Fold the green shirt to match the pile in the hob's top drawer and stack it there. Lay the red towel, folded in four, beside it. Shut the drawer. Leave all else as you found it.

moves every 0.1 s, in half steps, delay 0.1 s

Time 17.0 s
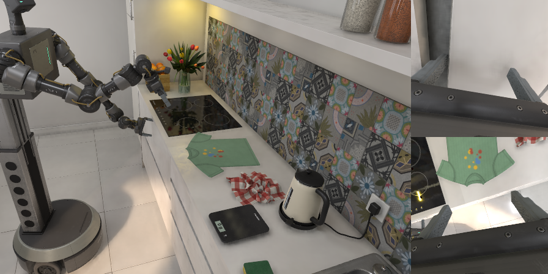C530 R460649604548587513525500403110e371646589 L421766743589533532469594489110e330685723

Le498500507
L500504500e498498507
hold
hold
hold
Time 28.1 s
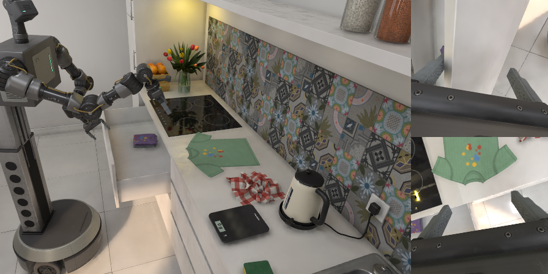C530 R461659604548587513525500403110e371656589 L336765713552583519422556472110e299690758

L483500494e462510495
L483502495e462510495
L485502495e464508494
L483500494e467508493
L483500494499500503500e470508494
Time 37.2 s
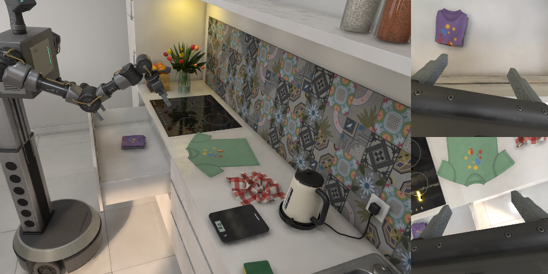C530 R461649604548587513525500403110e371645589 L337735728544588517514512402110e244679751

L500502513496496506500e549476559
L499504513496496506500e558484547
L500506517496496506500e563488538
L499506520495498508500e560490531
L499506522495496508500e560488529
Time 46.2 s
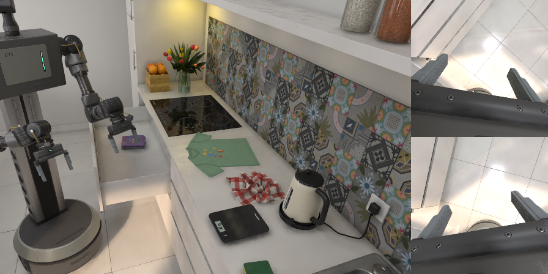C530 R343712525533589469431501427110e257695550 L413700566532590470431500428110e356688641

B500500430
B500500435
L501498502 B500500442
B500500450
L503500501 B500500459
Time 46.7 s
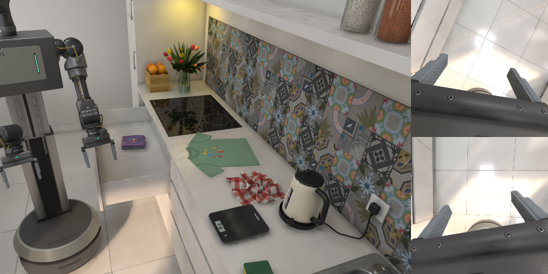C530 R315712510525589462416501445110e236695554 L392700533524590463416500446110e354688618

R503500501 L503500503 B500500468
B500500477
B500500486
R503498501 L503500501 B502500494
B509500499
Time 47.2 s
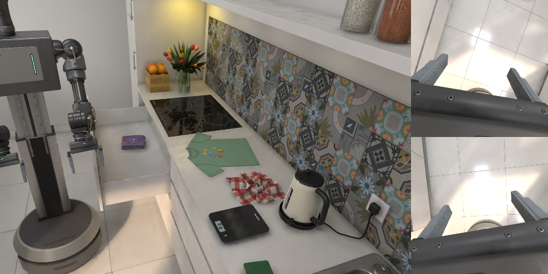C530 R304712506522589460412501453110e227695558 L383700522520590461411500454110e352688609

B521500501
B535500501
R505506492 B548500501
B557500501
L502504495 B563500501
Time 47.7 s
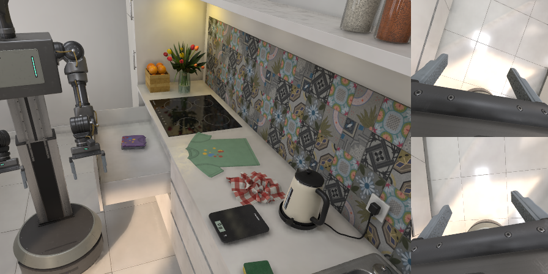C530 R311712492522589460412500453110e233694546 L390699509520590461412500453110e358688598

B565500500
B565500500
B562500500
B553500500
B544500500
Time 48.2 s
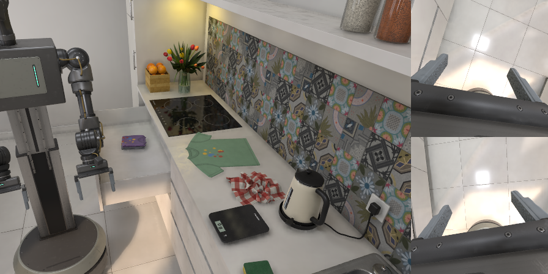C530 R327712463522589460412500453110e249694518 L406700480520590461412500453110e373688569

B532500501
B518500501
B507500502
B503500507
B506500517
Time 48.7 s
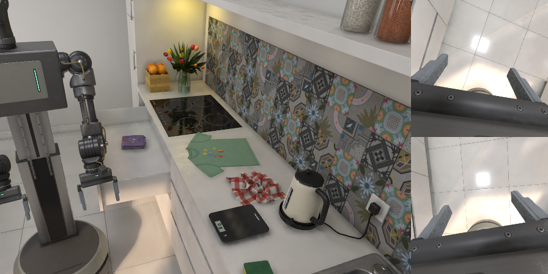C530 R333712453522589460412500453110e256694505 L412700470520590461412500453110e380688556

B511500527
L507506495 B516501536
R507504495 L508506497 B520501544
L505502502500498500500 B524501551
R501498504 B527502558
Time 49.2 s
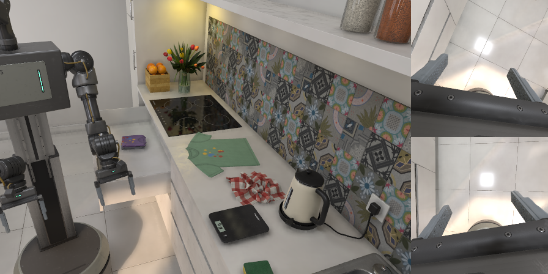C530 R352713452526589463418501442110e267694496 L429700479525590464418500443110e386688560

B529502565
B532502571
B535503575
B537503581
R503500501 L503502501 B538503583
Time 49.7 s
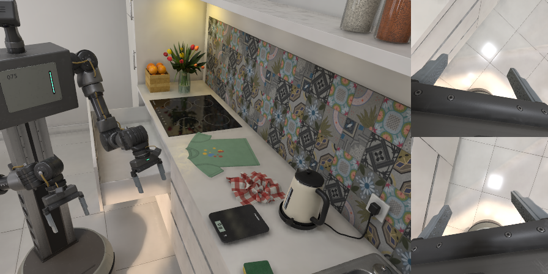C530 R392712458535589471435501424110e298694479 L460700503534590472436500424110e398688570

L501500504 B539503583
B540503587
R501500502 B539503587
B539503586
B538503583
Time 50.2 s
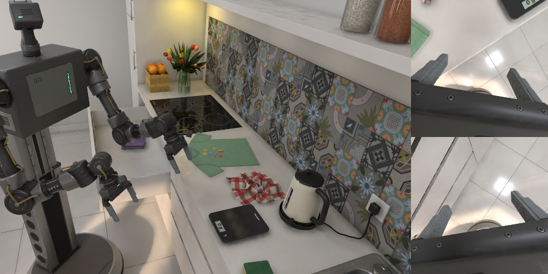C530 R438712478542589483461501408110e342694470 L489700541541590483462500408110e409688587

B537503580
B535503577
B532503570
B530502565
L497498499 B527502559
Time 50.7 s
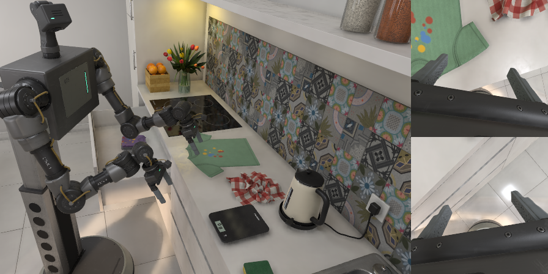C530 R473713508545589495488500401110e383694473 L504700582544590495489500401110e415688604

B524502552
R497498499 B521502545
R497498499 L497498499 B517501535
B512501527
L499498496 B508501519
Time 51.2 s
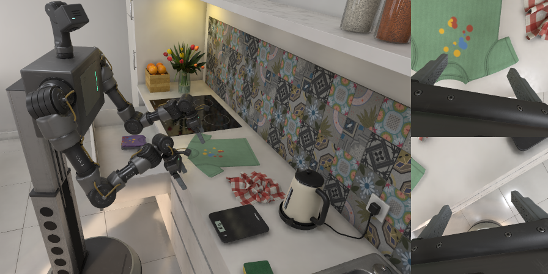C530 R489712529545589502504500400110e408694481 L508700607544590502505500400110e416688615

R497498497 L499498496 B504501510
L499498496 B506501504
R499500496 B516501502
B531501500
B545501496
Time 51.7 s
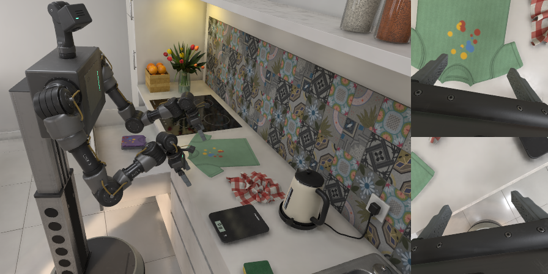C530 R493711533546589504508501400110e415694483 L509699612544589504508500400110e418688618

B556500494
B562500494
B562500494
B558500495
R492494501 B552499495
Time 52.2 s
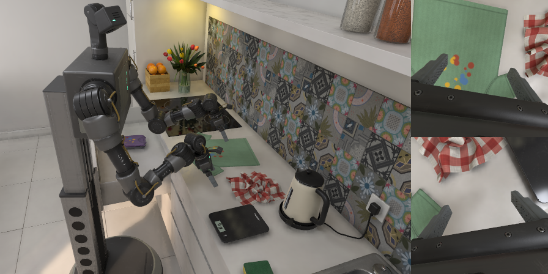C530 R525713535545589504508500400110e443694485 L541700615544590504508500400110e445688621

B540499495
B527499497
hold
hold
hold
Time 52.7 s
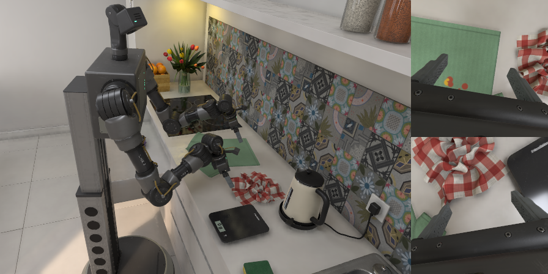C530 R540713535545589503507500400110e460694486 L557701614543590503507500400110e464688621

hold
hold
hold
hold
hold
